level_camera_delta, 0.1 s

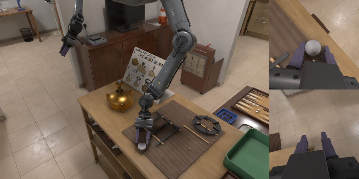R -523 542 1195, -54 76 -36, -55 0 83, 36. L 22 793 621, -12 77 -62, -98 0 19, 45. Base. Camera 854, -1 59 81, 100 2 0

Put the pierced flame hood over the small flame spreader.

R500500500 L499511494500500500521
